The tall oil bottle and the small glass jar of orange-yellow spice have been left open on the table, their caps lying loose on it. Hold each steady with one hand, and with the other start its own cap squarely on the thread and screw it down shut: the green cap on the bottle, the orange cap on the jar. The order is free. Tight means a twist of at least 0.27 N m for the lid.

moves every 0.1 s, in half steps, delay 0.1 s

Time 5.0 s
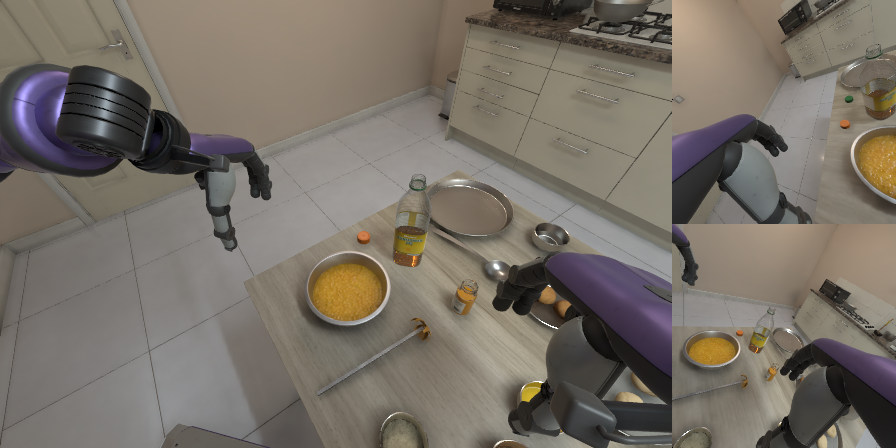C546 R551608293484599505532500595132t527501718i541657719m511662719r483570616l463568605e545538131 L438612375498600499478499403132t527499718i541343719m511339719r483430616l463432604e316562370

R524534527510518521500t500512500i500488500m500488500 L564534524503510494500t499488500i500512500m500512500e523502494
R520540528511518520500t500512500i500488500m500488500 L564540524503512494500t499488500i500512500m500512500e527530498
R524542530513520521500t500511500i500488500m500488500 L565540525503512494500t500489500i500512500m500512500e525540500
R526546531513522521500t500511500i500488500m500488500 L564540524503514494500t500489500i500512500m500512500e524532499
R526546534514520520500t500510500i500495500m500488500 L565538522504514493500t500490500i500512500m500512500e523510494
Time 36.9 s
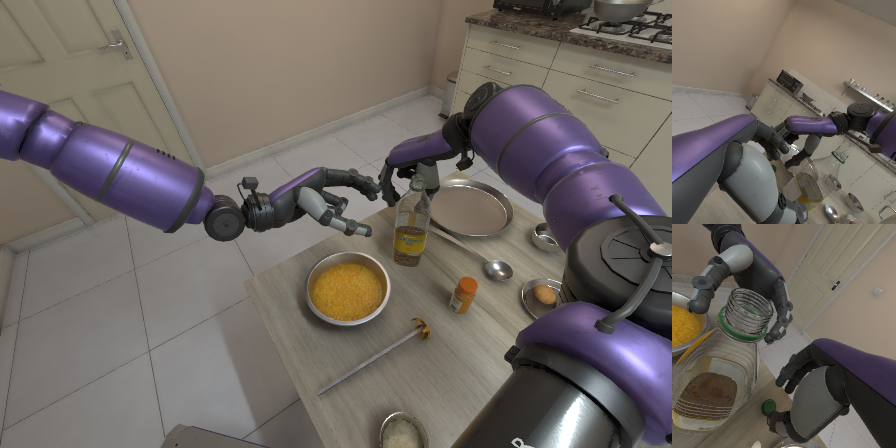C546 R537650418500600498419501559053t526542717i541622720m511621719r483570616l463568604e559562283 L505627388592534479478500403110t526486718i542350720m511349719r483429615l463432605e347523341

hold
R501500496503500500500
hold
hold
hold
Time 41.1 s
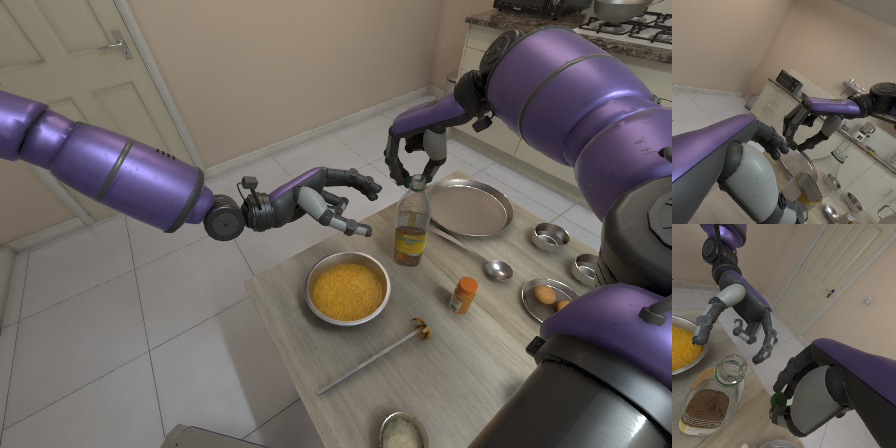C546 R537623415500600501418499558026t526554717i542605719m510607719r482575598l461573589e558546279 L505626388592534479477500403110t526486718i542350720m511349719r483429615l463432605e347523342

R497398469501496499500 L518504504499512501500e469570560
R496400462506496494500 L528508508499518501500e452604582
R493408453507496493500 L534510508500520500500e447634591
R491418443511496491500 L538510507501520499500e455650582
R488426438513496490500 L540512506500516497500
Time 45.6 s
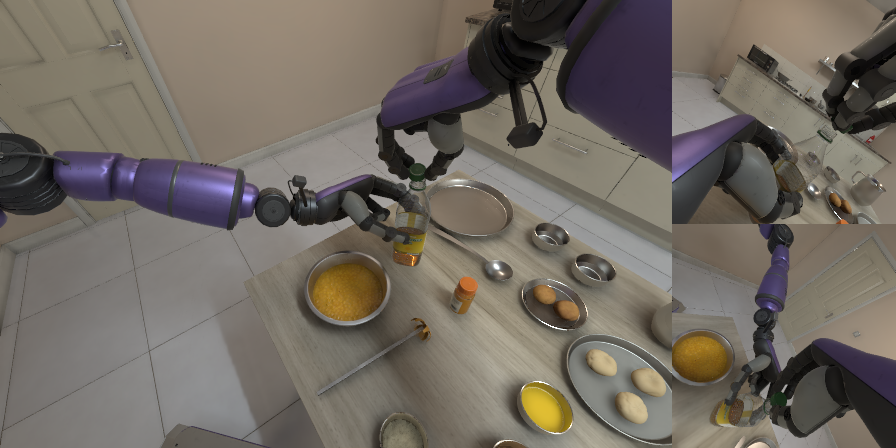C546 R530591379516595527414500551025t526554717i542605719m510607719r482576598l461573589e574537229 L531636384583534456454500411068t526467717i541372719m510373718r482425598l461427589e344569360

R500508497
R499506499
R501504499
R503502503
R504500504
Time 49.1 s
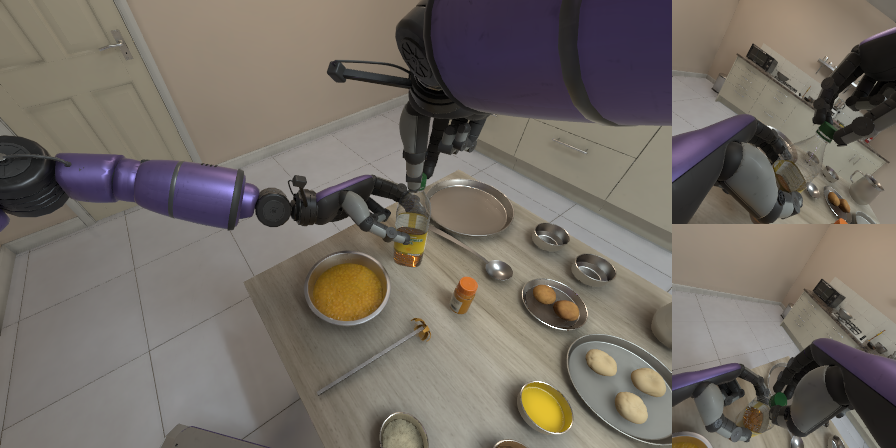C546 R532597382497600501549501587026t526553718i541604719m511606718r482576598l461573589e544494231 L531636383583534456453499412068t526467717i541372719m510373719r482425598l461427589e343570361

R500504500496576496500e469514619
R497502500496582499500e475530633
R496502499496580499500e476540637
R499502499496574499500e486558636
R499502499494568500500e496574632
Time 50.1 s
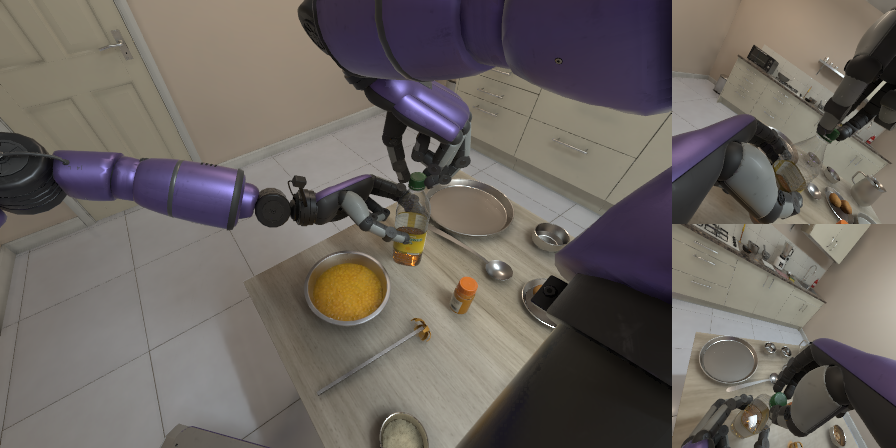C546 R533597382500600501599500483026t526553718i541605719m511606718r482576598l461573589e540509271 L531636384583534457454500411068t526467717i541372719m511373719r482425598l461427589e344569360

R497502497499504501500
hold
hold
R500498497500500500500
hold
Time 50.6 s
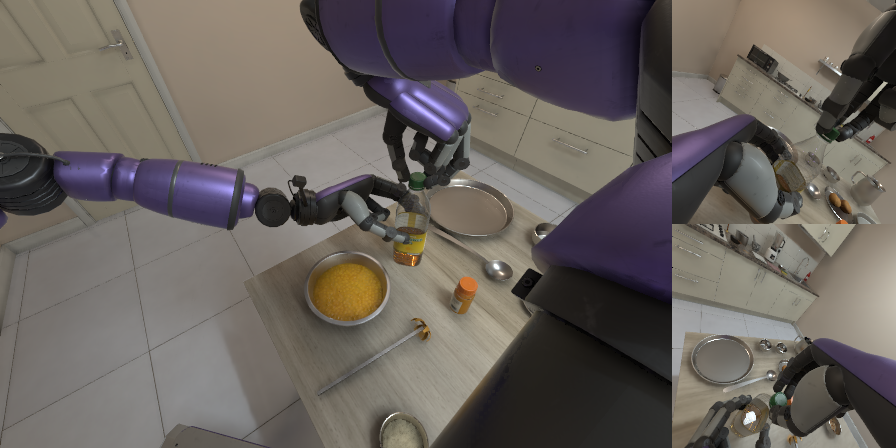C546 R533597382500600500598500478026t526553718i541605719m511606718r482576598l461573589e540511274 L531636384583534456454500411068t526467717i541372719m511373719r482425598l461427589e344569360

hold
hold
Rt502521495i498489497m500491497 Lt504478497r500499499
Rt501509498i499496499m500496499l501500500
Rt500499500i500501500m500501500l500500501
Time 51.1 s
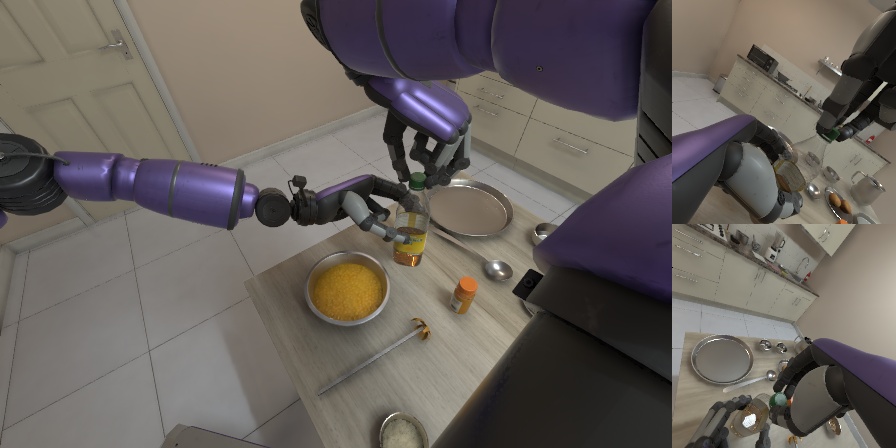C546 R533597382500600500597500478026t526553718i541605719m511606718r482576598l461573589e540511274 L531636384583534456453500411068t526467717i541372719m511373719r482425598l461427589e344569360

Rt500498500i500502500m500502500r501500500l499500500
Rt500497500i500503500m500503500
Rt500496500i500503500m500504500
Rt500491500i500511500m500511500r500499503l500499502
Rt500493500i500512500m500510500r500496511l502495506
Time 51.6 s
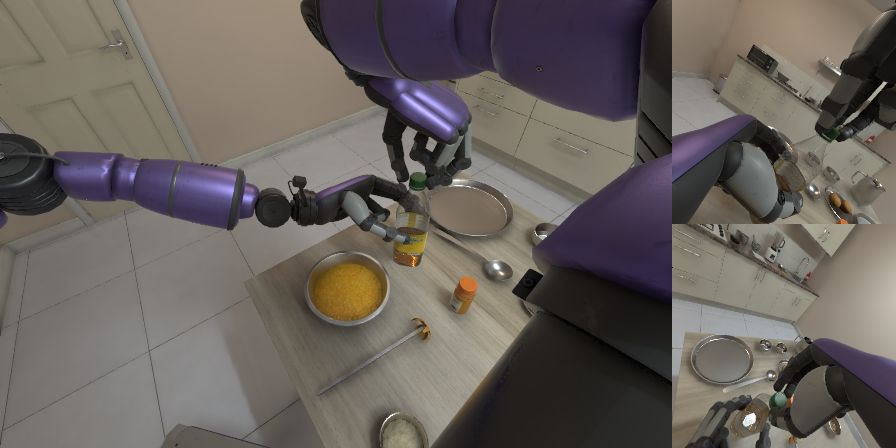C546 R533597382500600500597500478034t526549718i542609719m511610719r483576598l460573589e540511274 L531636384583534456453500411068t527467718i541372719m511373719r482425598l461427589e344569360

Rr500497507l502496511
Rr500495507l501499506
Rr500497506l501500503
Rt500500499l501500503
R497498497500498500500r499500503
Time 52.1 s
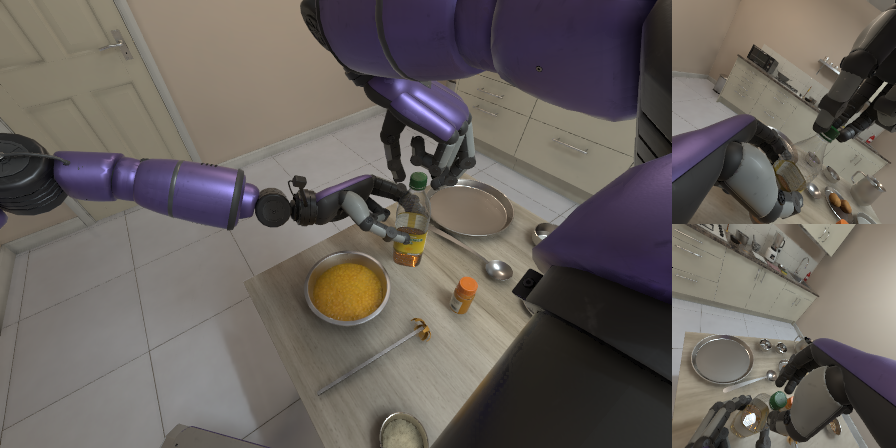C546 R533597382500600500597500478051t526542718i542620719m511620719r483569610l462570598e540511274 L531636384583534456454500411068t527467718i541372719m511373719r482425598l461427589e344569360

R497498497500480500500t500501500r499501503l501500503
R500496497500458500500l501500503
R501494496501434501500r500501502
R499492496501416501500l500499502e568532435
R499492496501408501500e579548426 Lt502477496m500509498
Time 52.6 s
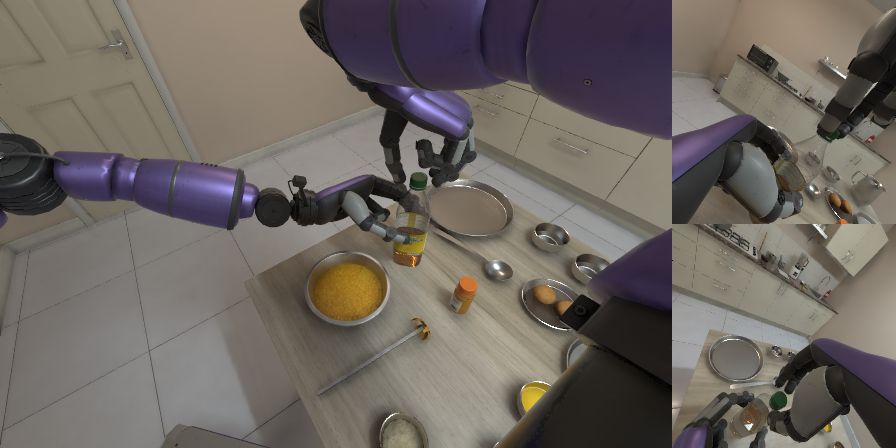C546 R533597383500600499600500507050t526543718i542621719m511620719r483570615l463569603e546511266 L531636384583534456453500411068t527467718i541372719m510373719r482425598l461427589e344569360

R499494496503408503500e578560425
R499496496504414504500
R499498496504420504500l501500500
R500496497507426504500
R500496497507430504500e547570464
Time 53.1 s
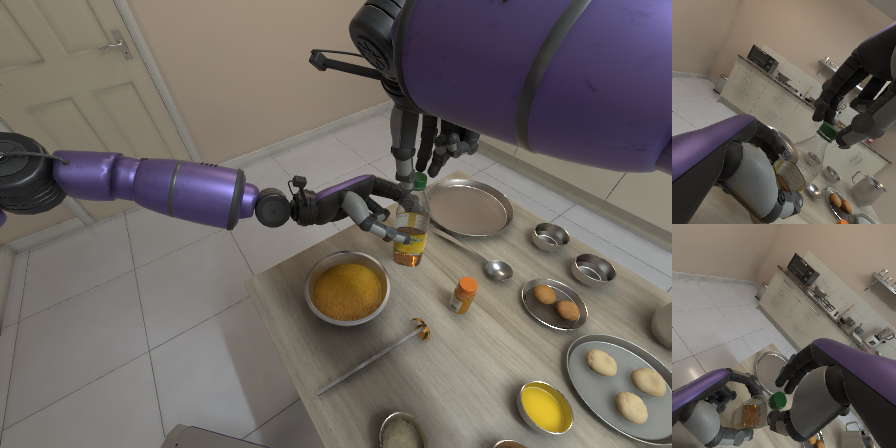C546 R532597382501600497561502579050t526544718i542621719m511620719r483570615l462568604e565524243 L531636384583534456454500411068t526467717i541372719m511373719r482425598l461427589e344568360

R500498494504434504500
R501498496504438504500
R500498497504440504500
R500496497504440504500e514546514
R500498497503440506500
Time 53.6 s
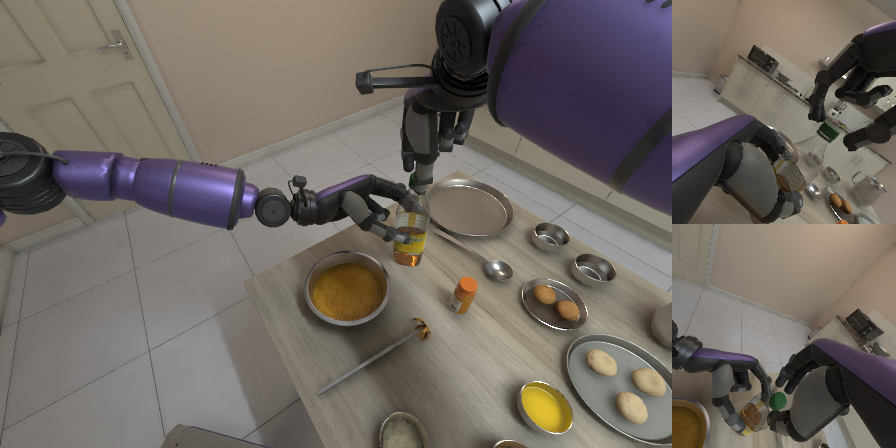C546 R532596382502600498502502600050t526544718i542621719m511620719r483570615l463568604e574538234 L531636384583535457454500411068t526467717i541372719m511373719r482425598l461427589e344569360

R500500497503440506500
R500500497501440504500
R500500497500440503500
R499502499500446503500
R499504499500460503500
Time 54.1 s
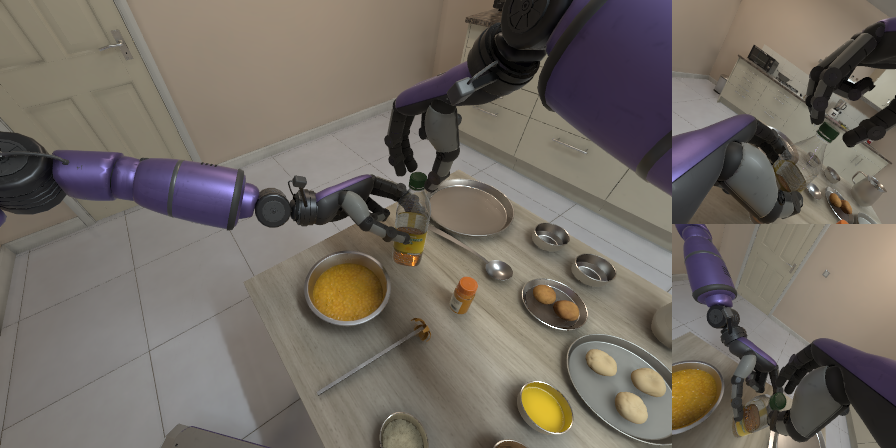C546 R532596382502600499445502584050t526544718i542621719m511620719r483570615l463568604e575545239 L531636384583534457454500411068t526467717i541372719m511373719r482425598l461427589e344568360

R499504499500472503500t500507500i500493500m500494500
R500504497499480501500t500512500i500488500m500489500
R499504496499488501500t500512500i500488500m500489500
R497500497500496500500t500511500i500488500m500488500
Rt501501499i500499500m500500499
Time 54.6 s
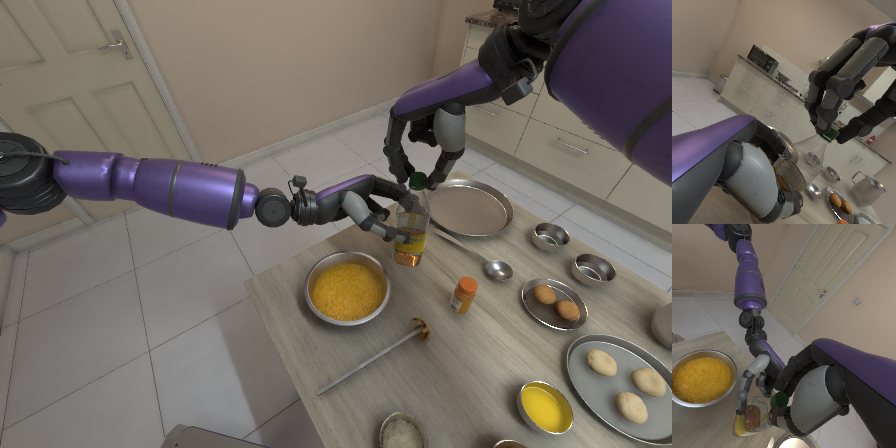C546 R532598382500600500424500565030t526553718i542610720m511611719r483570615l463568604e574547246 L531636384583534456454500411068t527467717i541372719m511373719r482425598l461427589e344569360

Rt501510496i499498498m500496497r500501497l500501497
Rt502521493i498495497m499493496r500500495l501501495
Rt502523493i498491497m499489496r500500495
Rt502520494m499490496r500500495l501501496
R499496499500508500500t501514496i499494498m500492497r500501495l501501496e494506523
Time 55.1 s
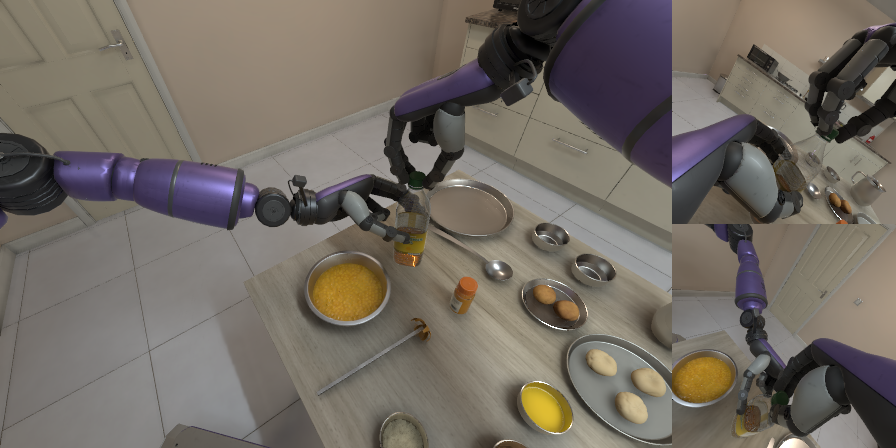C546 R532598382500600500424501565026t527556717i541607719m511610719r483570611l463569600e574547246 L531636384583534456453499411068t526467717i541371719m511373719r482425598l461427589e344569360

R499496499500530500500r500501495l501501496e500502503
R499496499500550500500t501516496i499493498m500491497r500501495l500501496
R499496496501558499500t501518495i499492498m500490497r499501495l500501496
R499498496503560500500t501521494i499491498m500489496r499501495l500501496
R499498496503560500500t501522494r499501496l500501496
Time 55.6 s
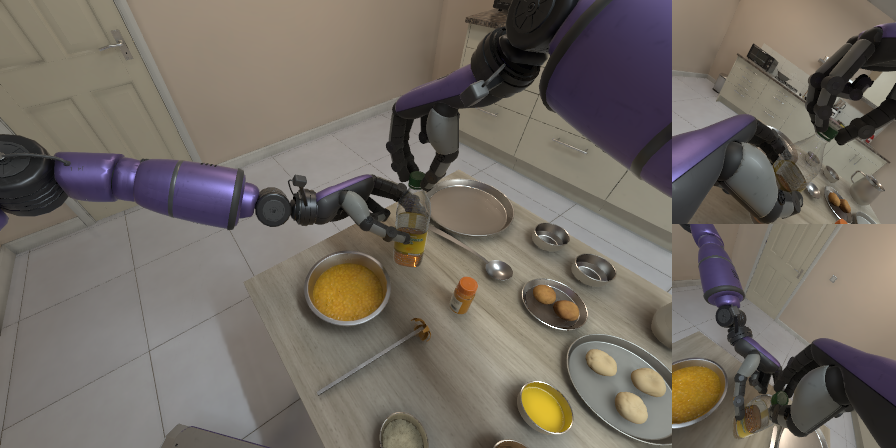C546 R532598382500600498449502586026t526556717i541607719m511610719r483571603l463571593e575546239 L531636383583534456453499412068t527466717i541371720m511372719r482425598l461427589e343570361

R500496497501560499500i498491497r500502497l500501497e493480499 L500494494501500499500
R499496499501558499500r500503498l500501498
R499498499500558497500 Lt501478496i499513497m500510497
R497496497500558497500r499503499
R497496497499558496500e472454545
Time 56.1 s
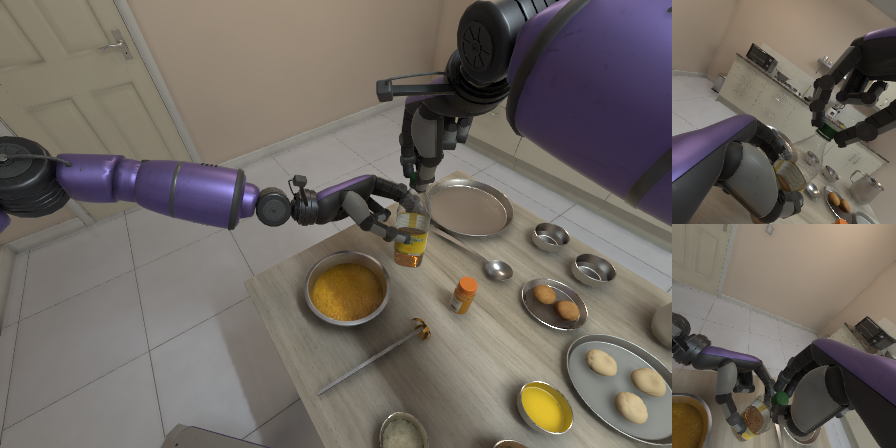C546 R533598382498600499504501600026t526556717i541606719m511610719r483574598l461573589e575540232 L531636383583534455453499412068t527466717i541371720m511372719r482425598l461427589e343571361

R499496499499554496500 L499494496
R499498499499548496500
R497498497497544497500
R500496497497542497500
R500496497497542497500
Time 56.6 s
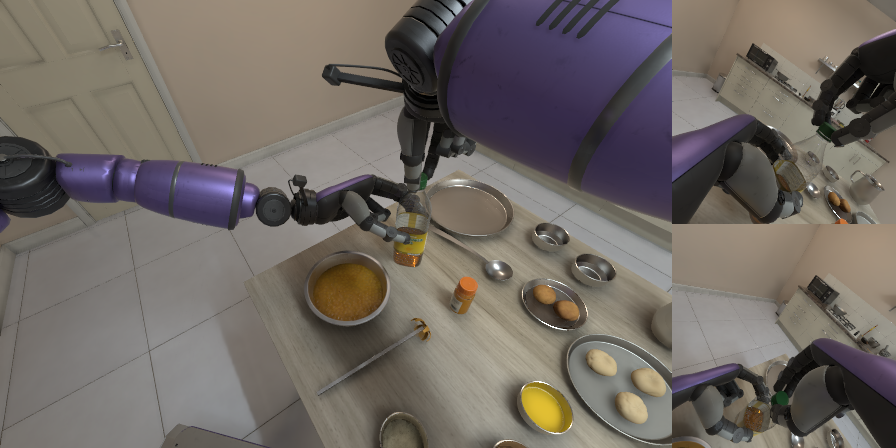C546 R532598382498600501552500585026t526556717i541606719m511610719r482575598l461573589e569529238 L531636383583534455453499412068t527466717i541371719m511373719r482425598l461427589e343571361

R499496499497544497500e455462574
R499496499496544499500t504522494i499493498m499487495
R499498499496544499500
R500496497496546499500t507522494
R499496496497546497500
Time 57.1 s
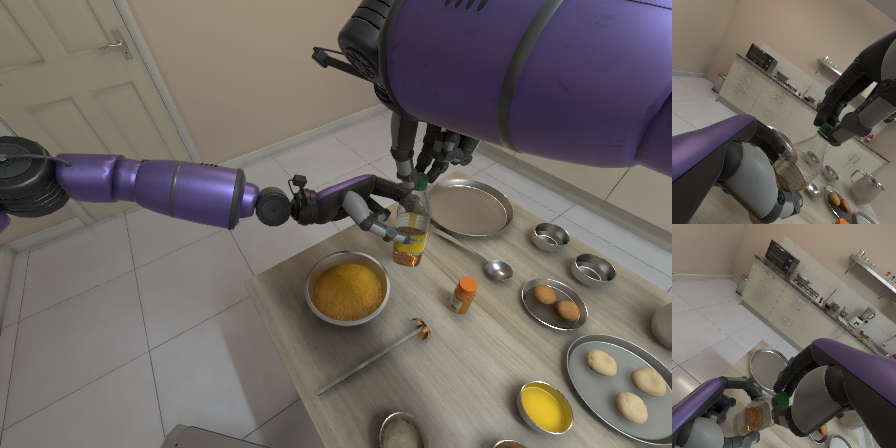C546 R532598383498600501582501557025t521556717i541604718m511611719r482575598l461573589e561520248 L531636383583534455453499412068t526466717i541371719m511372719r482425598l461427589e343571361

R500496497497546497500t509523494
R500496497496546499500e445484586 L499496496
R499496499496536499500t511522494
R499496499496522499500
R500496497496512499500t512522494i499496499m499484494
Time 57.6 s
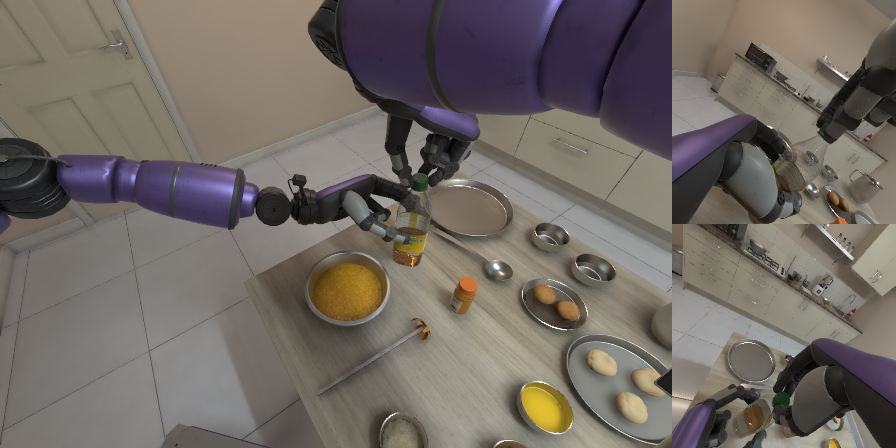C546 R532598383499600502598501522024t520557717i541603718m511612719r482575598l461573589e551513260 L531636383582534455452499412068t525466717i542371719m511372719r482425598l461427589e343572361

R500496497
hold
Rt513522494
Rt513521494m499485494
R500496497500500500500t506510497i499498499m499493497 Lt504479497m500512497
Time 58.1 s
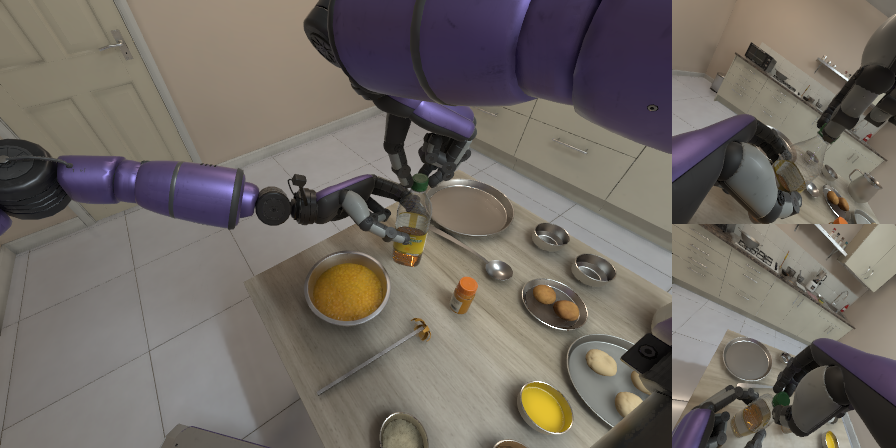C546 R532598382500600500598500518024t520557717i541603718m511612719r482575598l461573589e549512262 L531636383582534454452499412068t525466717i542371719m511372719r482425598l461427589e342572361

R500496497500496500500t499500500i500501500m500500501l500500501
R500496497501494501500t499498500i500502500m500501500l500500501
R499496496501492501500t500497500i500503500m500502500l501500500 Lt504480497m499511497
R499496496500494500500t501497500i500504500m500503499l501500500 Lt502490499i499506500m500505499
Rt502492500i500512500m500508499r500497504l501498503 Lt499500500i500499500m500499500l500500501
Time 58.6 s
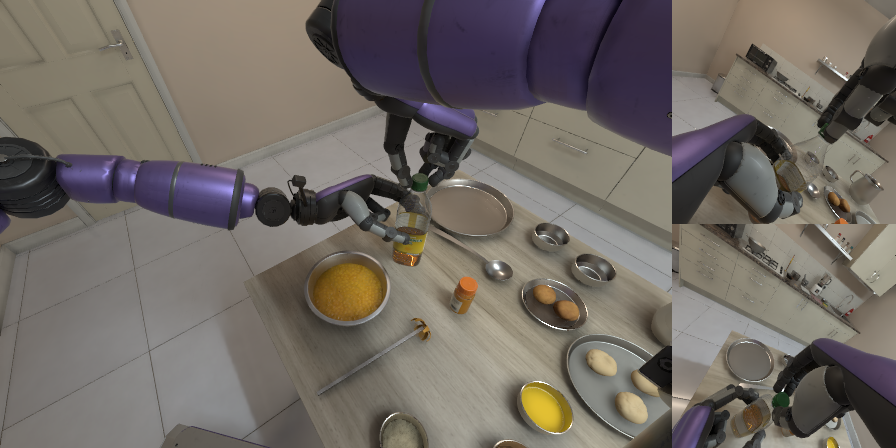C546 R532598383499600500597500523029t520554717i542605718m511614720r482576598l461573589e550513260 L531636383583534455453500412068t526467717i542372719m511373719r482425598l461427589e343571361

R500498497t504490501i500515501m500509500r500498505l501498506 Lt499501500i500498500m500498500l500500501
Rt504492500i500513501m500505500r500497511l502495507 Lt499502500i500497500m500497500l501500500
Rt503496500i500505501r501499507l501498508 Lt500502500i500497500m500497500l501500500
Rt502498500r500500506l500500506 Lt500507500i500492500m500490500r500503504l501502503
Rr500500504l501500506 Lt501513500i500484500m500484500r500502507l501502504
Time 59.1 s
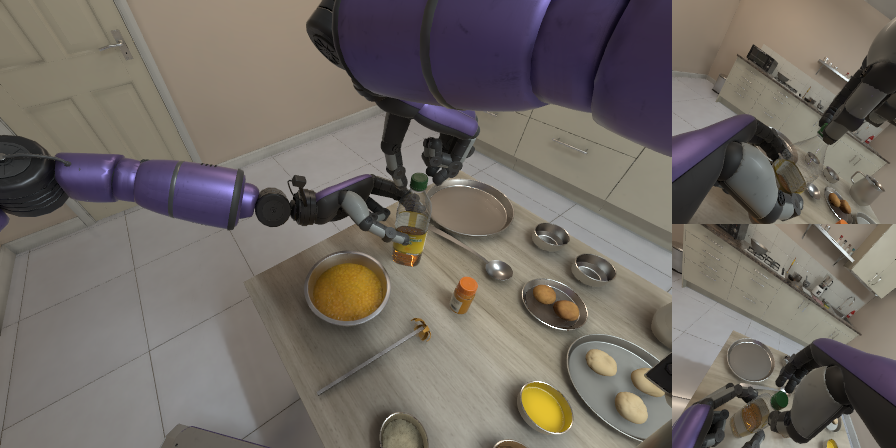C546 R533598382500600500597500524053t525543717i542622719m511622719r483572608l462568598e550513260 L531636384583534456453500412076t525470718i542368719m511368720r482425598l461427589e343570361

Rl501500503 Lt501510500i500488500m500487499r500505507l502503510
Rr500499503l501500502 Li500495500m500495500r500502510l501501506
Rr500499503l501500502 Li500501500m500501500r500500507l501501503
Lr500500507l501500503
Rr500499502 Lt500499500
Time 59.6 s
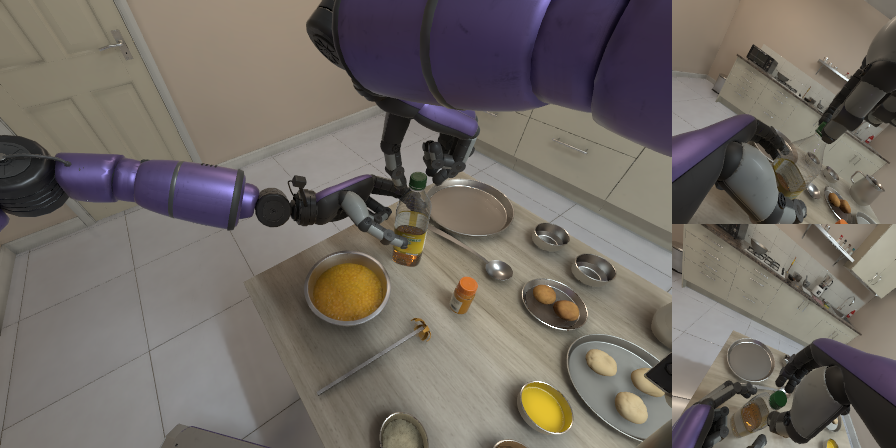C546 R533598382500600500597500524054t526542717i542621719m511622719r483571614l462569604e550513260 L531636384583534456453500412102t526482718i542354719m511354719r483429610l462430598e343570361

Lt500499500r500500503l501500503
Lr500500502l500500503
Lt500501500i500499500m500499500
R500484497 L489488500t500505500i500495500m500495500l501501502
R500462497 L472480509
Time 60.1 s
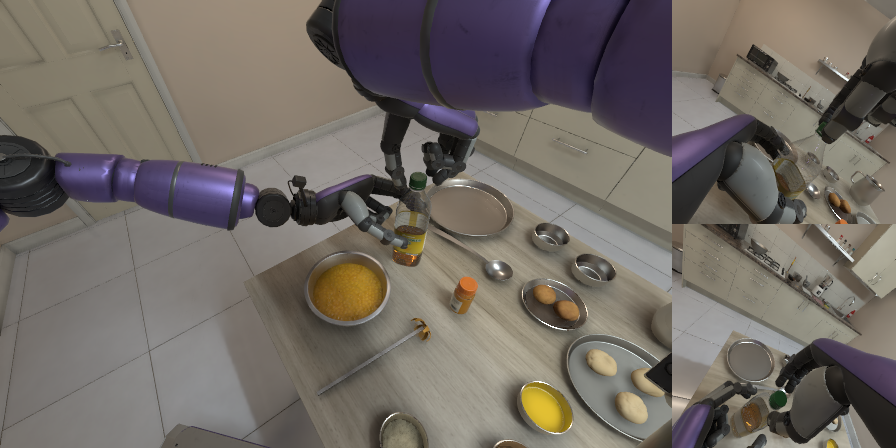C546 R533598382500600500597500524054t526542717i542621719m511622719r483570616l463569605e550513260 L531636384583534456453500412101t526482718i542355719m511354719r483430615l462431603e343570361

R497432497 L449462520l501501501e444526528
R496408496 L432444529e427518534
R497398497 L425434533e417518536
R499398499 L427432531e414528536
R499414499 L439446521e427542531
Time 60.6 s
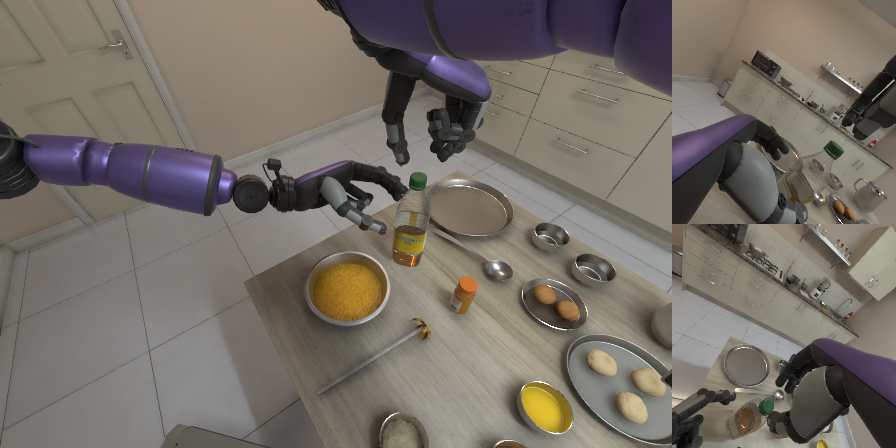C546 R533580382499600500597501524054t526542717i542621719m511622719r483570616l463569605e547507258 L517627392584534458455500411110t526486718i542350719m511350719r483430616l463432604e330561365

R500438497 L456458516e439556527
R500462497 L476472501e459568524
R500484497 L491484494e479570518
Le494566514
hold
